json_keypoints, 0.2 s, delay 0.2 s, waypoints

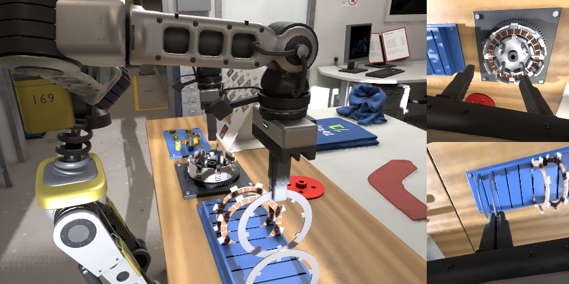R 248 -556 212, 0 0 -100, 18 98 0, 1. L 326 -135 153, 0 -13 -99, 43 90 -12, 73. Base. Camera -13 -915 468, 37 85 -37, 91 -41 -2
{"right": {"points": [247.5, -555.8, 331.9, 246.0, -566.3, 211.9, 249.7, -545.3, 211.9]}, "left": {"points": [326.6, -120.0, 272.5, 346.1, -93.9, 148.0, 306.3, -177.0, 159.0]}, "base": [0.0, 0.0, 0.000]}

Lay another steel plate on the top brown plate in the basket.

{"right": {"points": [248.4, -537.6, 401.1, 249.2, -534.1, 280.8, 252.7, -514.5, 283.0]}, "left": {"points": [325.5, -128.9, 297.3, 345.0, -131.6, 171.2, 301.3, -202.3, 195.8]}, "base": [-0.5, 0.0, 0.000]}
